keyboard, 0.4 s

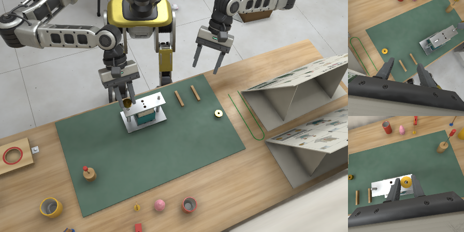R -72 804 451, 25 81 -53, -91 0 -42, 28. L 181 769 581, -17 86 -48, -95 -1 32, 62. Base. Camera 959, 9 89 45, 100 -10 0

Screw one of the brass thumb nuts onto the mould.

R> d1 f3 x28
